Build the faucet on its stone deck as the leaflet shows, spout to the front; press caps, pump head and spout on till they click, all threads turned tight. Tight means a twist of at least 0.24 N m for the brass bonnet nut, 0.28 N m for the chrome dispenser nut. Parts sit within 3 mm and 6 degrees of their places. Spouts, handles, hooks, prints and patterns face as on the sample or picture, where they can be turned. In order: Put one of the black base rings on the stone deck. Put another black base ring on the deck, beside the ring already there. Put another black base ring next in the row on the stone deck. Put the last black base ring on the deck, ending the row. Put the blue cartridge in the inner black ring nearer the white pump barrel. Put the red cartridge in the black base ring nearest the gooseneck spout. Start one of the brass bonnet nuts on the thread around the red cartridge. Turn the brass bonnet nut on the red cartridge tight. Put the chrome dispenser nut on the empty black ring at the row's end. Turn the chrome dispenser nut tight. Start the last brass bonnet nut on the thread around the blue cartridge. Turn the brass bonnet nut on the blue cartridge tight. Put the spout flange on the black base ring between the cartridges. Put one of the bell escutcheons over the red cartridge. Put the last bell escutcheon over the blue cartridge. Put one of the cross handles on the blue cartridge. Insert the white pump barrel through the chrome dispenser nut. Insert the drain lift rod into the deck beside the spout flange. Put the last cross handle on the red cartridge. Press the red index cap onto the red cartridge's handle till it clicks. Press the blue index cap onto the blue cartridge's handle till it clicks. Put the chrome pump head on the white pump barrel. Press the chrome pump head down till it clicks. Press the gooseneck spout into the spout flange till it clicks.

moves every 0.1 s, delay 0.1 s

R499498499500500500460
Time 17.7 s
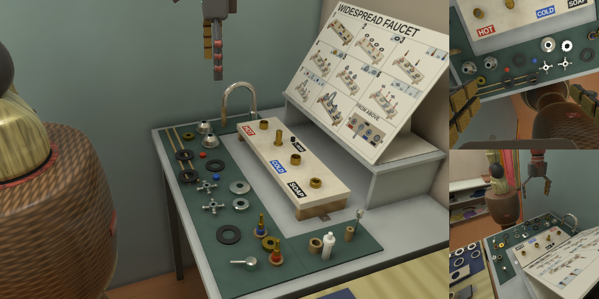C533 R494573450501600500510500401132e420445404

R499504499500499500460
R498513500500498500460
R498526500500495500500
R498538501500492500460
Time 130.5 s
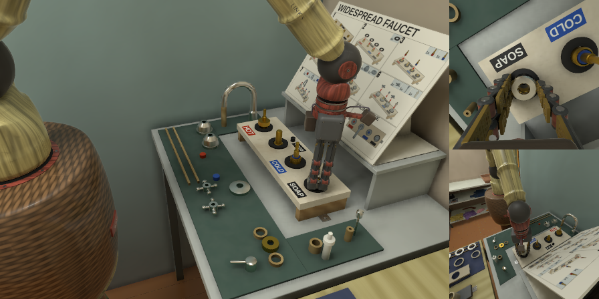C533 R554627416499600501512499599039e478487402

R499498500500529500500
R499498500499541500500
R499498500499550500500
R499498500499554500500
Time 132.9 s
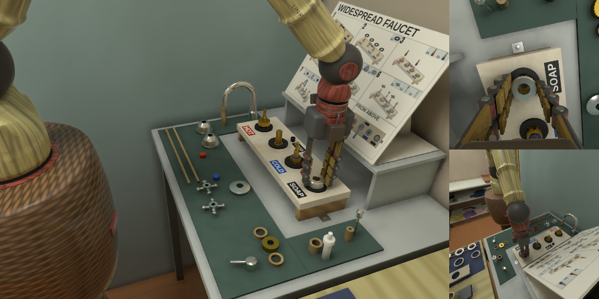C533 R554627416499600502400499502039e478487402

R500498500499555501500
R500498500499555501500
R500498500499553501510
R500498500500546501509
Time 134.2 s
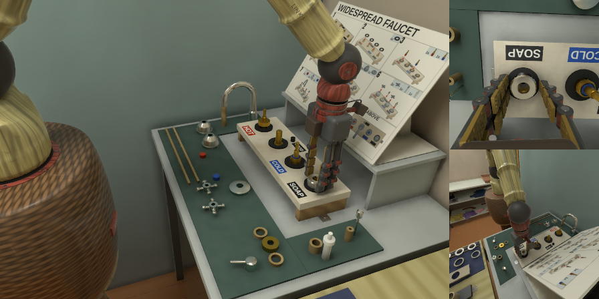C533 R555627417499600502460498591048e478487402

R499498499501475500500
R499498499501463499500
R499499499501455499500
R498498499501452499500
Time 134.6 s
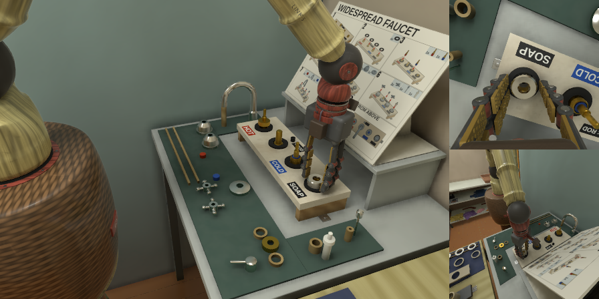C533 R555627417499600502420498560048e478487402

R499498499501451499500
R499498499501451499500
R499499499501451500500
R499499499501451500500
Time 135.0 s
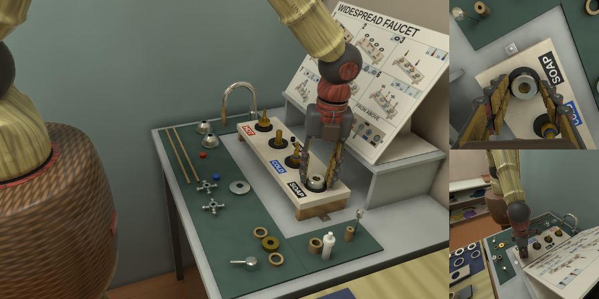C533 R554627417499600502400499500048e478487402

R499498499501451499500
R499498499501451499500
R499498499501451500500
R499498499501451500500
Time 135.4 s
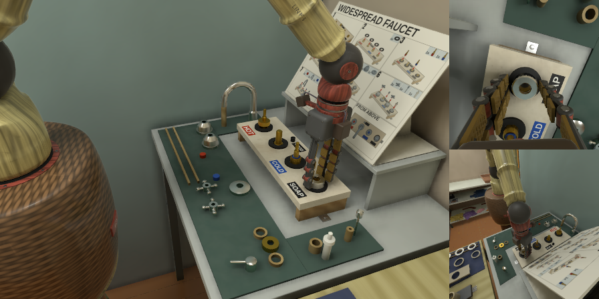C533 R554627417498600501433500426048e478488402

R499498499501451499500
R499498499501451499500
R499498499501453499487
R499498499501459500500
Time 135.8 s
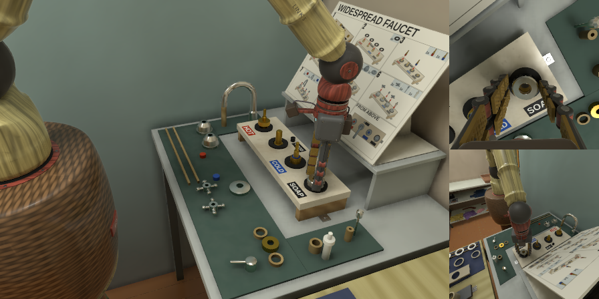C533 R554627417498600501499501400048e478487402

R499499498501468500500
R499499498500482500500
hold
hold
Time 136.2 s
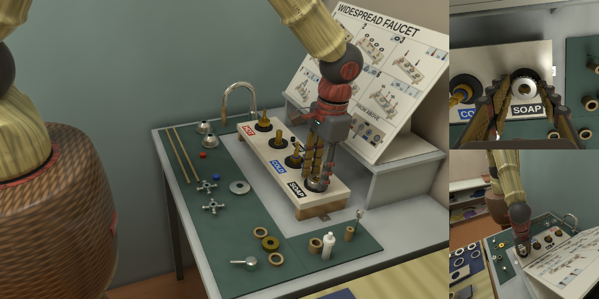C533 R554627416498600500529501404041e478488402

R499498500
hold
R499498500501500499494
hold
hold
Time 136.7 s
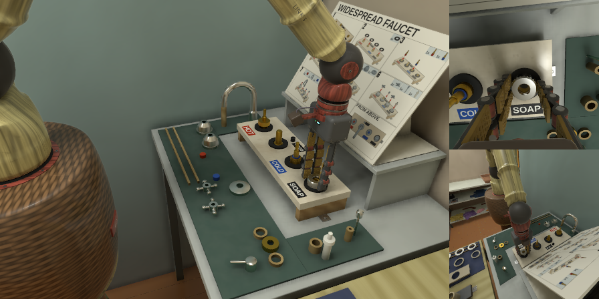C533 R554627416498600501529501404039e478487402

R499498500500510500500
R499498500499521501500
R499498500499531500500
R499498500499537500500
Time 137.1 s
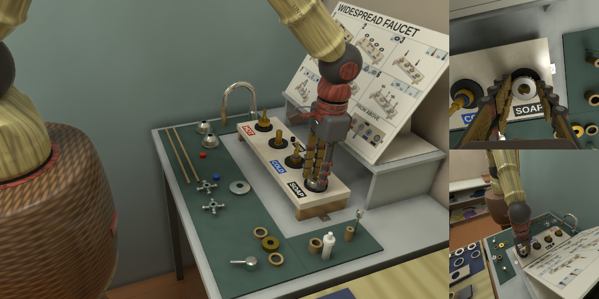C533 R554627416498600500515501401039e478488402

R499498500499540500500
R499498500499539500500
R499498500499533500500
R499498500498528500500
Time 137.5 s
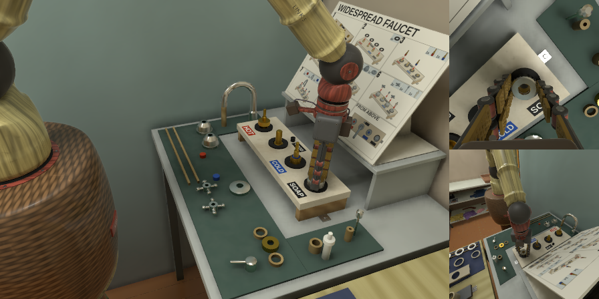C533 R554627416498600501455500411039e478487402

R499498500498527500500
R499498500498528500500
R499498500499529501500
R499497500499529501500
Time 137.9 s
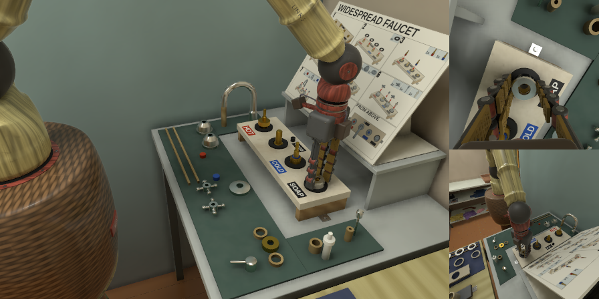C533 R554627416499600501423499436039e478487402

R499497500499529501500
R499498499500499500500
hold
hold
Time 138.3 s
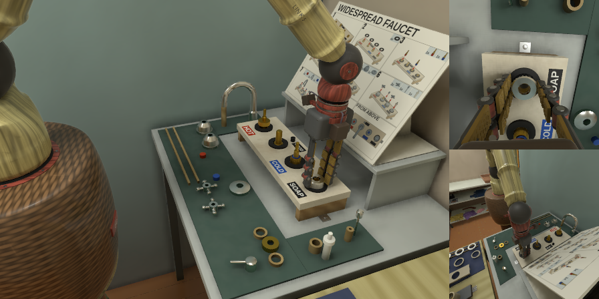C533 R554627416499600501414499449040e478487402

hold
hold
R499498499500500500490
hold
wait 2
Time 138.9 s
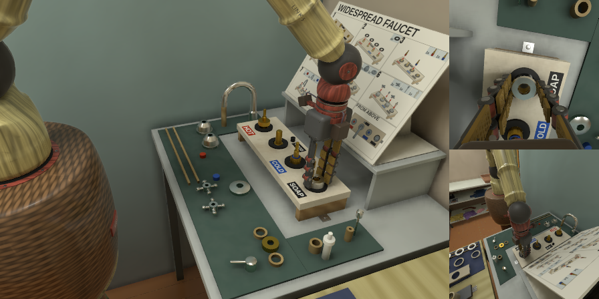C533 R554627416498600501415499448039e478487402

hold
R499498499500504500500
R499498499500510500500
R500498499500510500500
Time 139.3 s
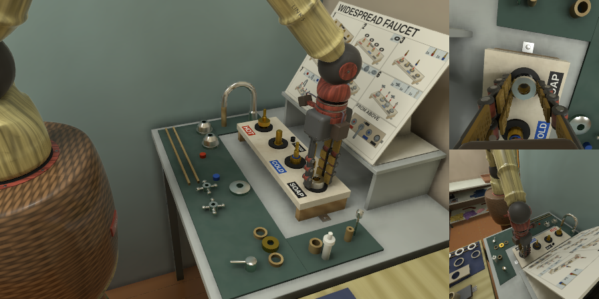C533 R554627416499600501413499451039e478487402

R500498498500506500500
hold
hold
R499498499500500500500
hold
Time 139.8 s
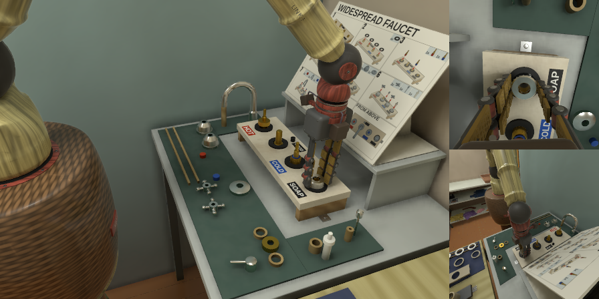C533 R554627417498600501411499455039e478487402

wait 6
R499498499500500500517
hold
hold
hold
hold
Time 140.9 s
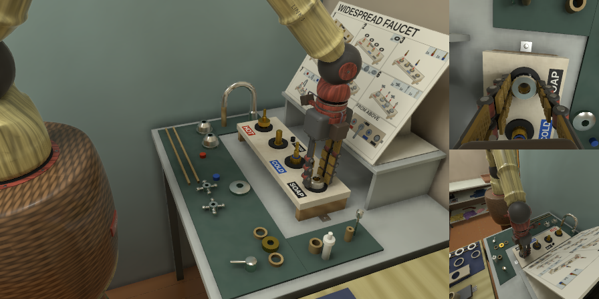C533 R554627416498600501411499455047e478487402

hold
hold
hold
R499489498500503500500
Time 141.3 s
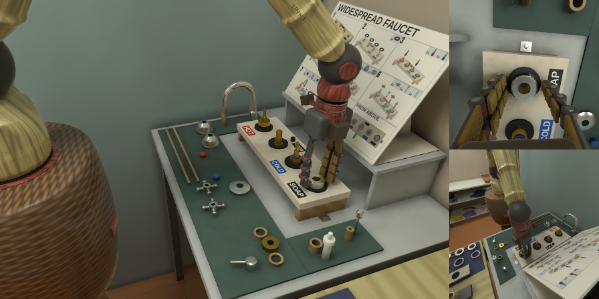C533 R554627417498600501411499455056e478487402

R498480496500503500495
R493476490
R486480483500498500500
R478488472500496499500
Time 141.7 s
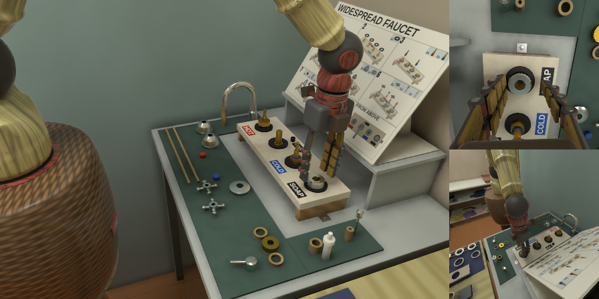C533 R551619413499600501410499456056e473481400

R470498463499495500500
R466506459499493500500
R467510460500492499500
R468516461500492500500
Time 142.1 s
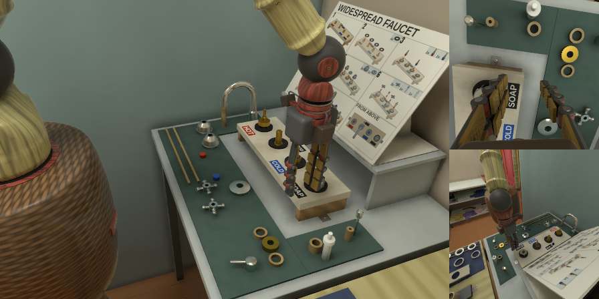C533 R538621397500600501415501448051e466475392

R469521463499493500500
R472524466499494500500
R475524470499495499500
R484521480500496500500
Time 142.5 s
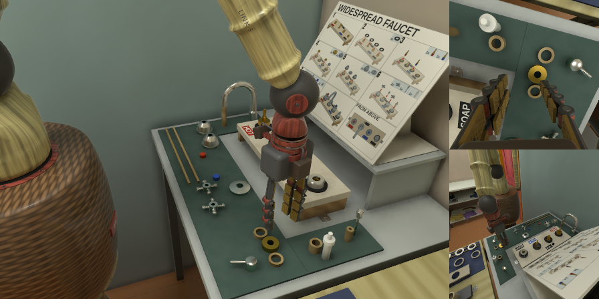C533 R527631383500600500420501441051e465476386

R492516491
R497509498499500500500
hold
hold
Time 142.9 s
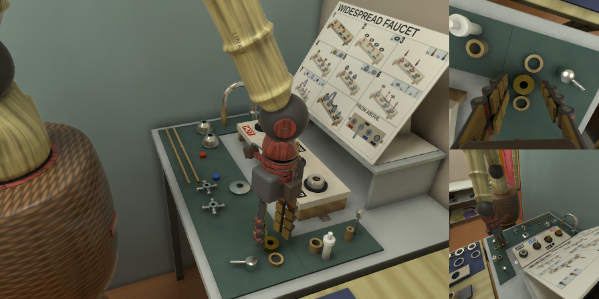C533 R524637380501600500421500439051e467479383

hold
R499504500500498500500
R499510500500497500500
R499511501
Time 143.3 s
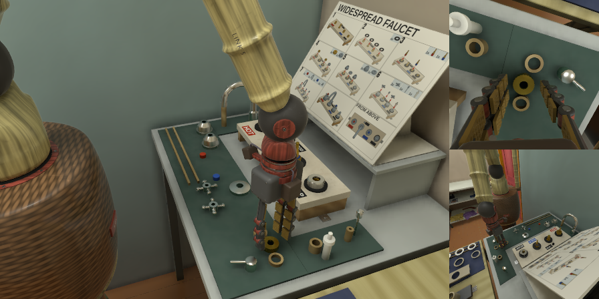C533 R524639380500600500422500437051e469481383

R499507500500499500480
R498504500
hold
R499499500
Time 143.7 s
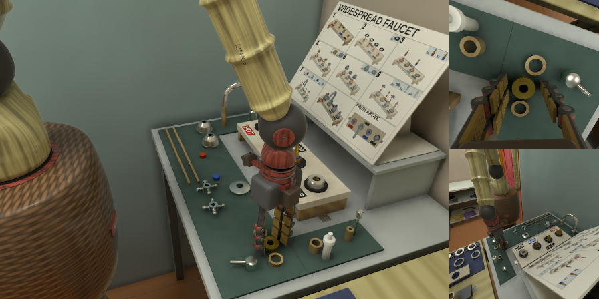C533 R524642380500600500423500436051e470482383

hold
hold
hold
hold
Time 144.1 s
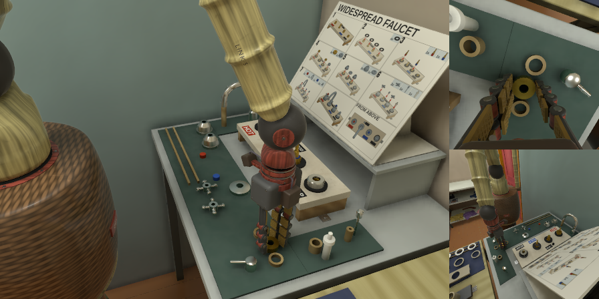C533 R524642380500600500423500436035e470483383

hold
R499489500501500500494
R500479502501499500500
R502474507500495500500
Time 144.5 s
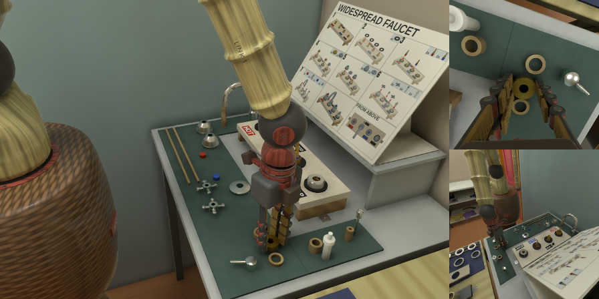C533 R524638380500600501423501436035e468480383

R504476513500489500500
R506481517500484500500
R506486518500482500500
R505489517500481500500
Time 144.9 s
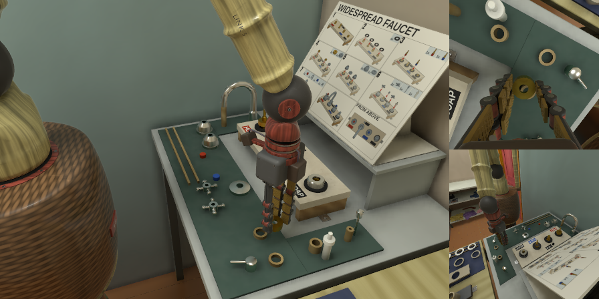C533 R526631386500600500436500423034e465476386

R506490516501481500500
R505490515501481500500
R504490514500481500500
R504491513500481500500
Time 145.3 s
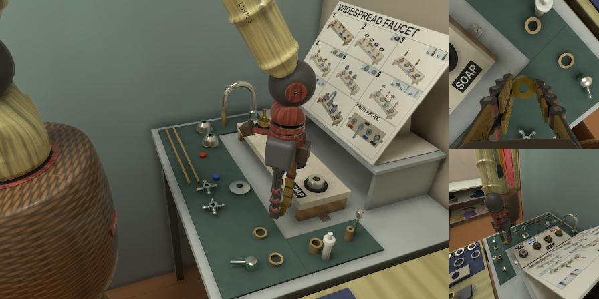C533 R529627394500600500464500407034e464474391

R504491514501481500500
R504492513501481500500
R504491512501481500500
R504492512500481500500
